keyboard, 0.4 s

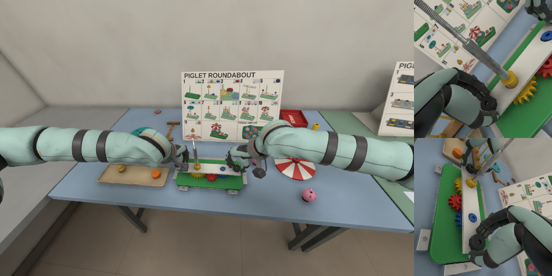R 80 416 309, 1 100 -1, -72 2 69, 30, tips 11 18 104, 20 60 105, 5 60 105. L -108 416 329, 0 100 -1, -24 -1 -97, 29, tips 14 -19 104, 19 -60 105, 5 -60 106. Base. Head 11 26. Camera 470, -3 67 75, 100 5 0

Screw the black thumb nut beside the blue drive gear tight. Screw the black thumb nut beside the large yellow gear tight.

R> d1 w1 q32 z2 thumb 1 0 1 index 0 1 0 L> r1 w1 q33 z2 thumb -1 1 0 index 1 -1 0
